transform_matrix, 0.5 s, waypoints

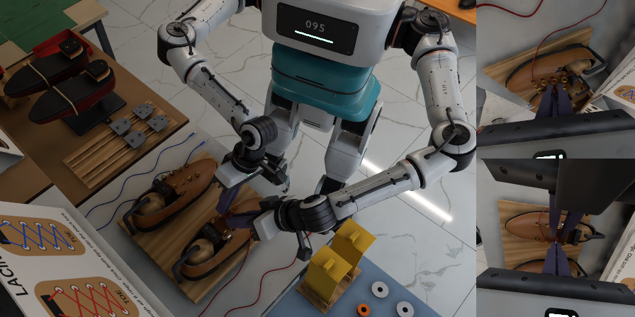R 560 -45 134, 31 -23 -92, 89 -26 37, 2. L 576 -3 128, 5 -73 -68, 90 -26 35, 12. Base. Camera 967 264 1071, -48 -30 -82, -47 88 -4
right matrix: 0.324 0.894 0.309 0.560 0.937 -0.259 -0.234 -0.045 -0.129 0.365 -0.922 0.134; gripper: 0.002
left matrix: 0.438 0.898 0.054 0.576 0.628 -0.262 -0.732 -0.003 -0.643 0.355 -0.679 0.128; gripper: 0.012
base: 0.000 0.000 0.000

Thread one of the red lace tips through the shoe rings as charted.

right matrix: 0.268 0.897 0.353 0.556 0.963 -0.260 -0.072 -0.052 0.027 0.359 -0.933 0.138; gripper: 0.000
left matrix: 0.418 0.896 0.151 0.571 0.774 -0.264 -0.576 -0.016 -0.476 0.358 -0.804 0.130
